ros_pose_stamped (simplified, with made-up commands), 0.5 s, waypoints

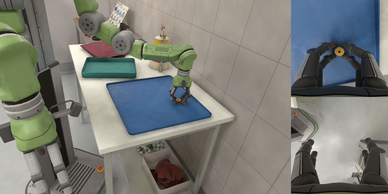R 426 -458 229, 14 1 -99, 74 -66 10, 126, tips 18 -74 147, 18 74 147, -18 74 147, -18 -74 147. L 578 259 19, 0 0 -100, 94 33 0, 16, tips 18 16 147, 18 -16 147, -18 -16 146, -18 16 147. Base. Camera 688 -668 602, -26 80 -53, 94 34 6
right_pose: {position: {x: 0.4258, y: -0.4576, z: 0.2287}, orientation: {x: 0.909, y: 0.410, z: 0.069, w: 0.024}}
right_gripper: {position: 0.1261}
right_thumb: {thumb_x: 0.0184, thumb_y: -0.0738, thumb_z: 0.1467}
right_index: {index_x: 0.0184, index_y: 0.0737, index_z: 0.1467}
right_middle: {middle_x: -0.0184, middle_y: 0.0737, middle_z: 0.1467}
right_ring: {ring_x: -0.0184, ring_y: -0.0737, ring_z: 0.1467}
left_pose: {position: {x: 0.5778, y: 0.2594, z: 0.0192}, orientation: {x: -0.579, y: -0.815, z: -0.001, w: 0.001}}
left_gripper: {position: 0.0163}
left_thumb: {thumb_x: 0.0184, thumb_y: 0.0160, thumb_z: 0.1466}
left_index: {index_x: 0.0184, index_y: -0.0163, index_z: 0.1468}
left_middle: {middle_x: -0.0184, middle_y: -0.0164, middle_z: 0.1465}
left_ring: {ring_x: -0.0184, ring_y: 0.0164, ring_z: 0.1465}
base: {forward: 0.0000, left: 0.0000, turn_left: 0.000}

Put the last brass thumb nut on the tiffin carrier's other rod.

right_pose: {position: {x: 0.4260, y: -0.4576, z: 0.2286}, orientation: {x: 0.909, y: 0.410, z: 0.069, w: 0.024}}
left_gripper: {position: 0.0000}
left_thumb: {thumb_x: 0.0183, thumb_y: 0.0068, thumb_z: 0.1466}
left_index: {index_x: 0.0184, index_y: -0.0066, index_z: 0.1468}
left_middle: {middle_x: -0.0184, middle_y: -0.0080, middle_z: 0.1465}
left_ring: {ring_x: -0.0184, ring_y: 0.0078, ring_z: 0.1466}
base: {forward: 0.0001, left: 0.0000, turn_left: 0.000}
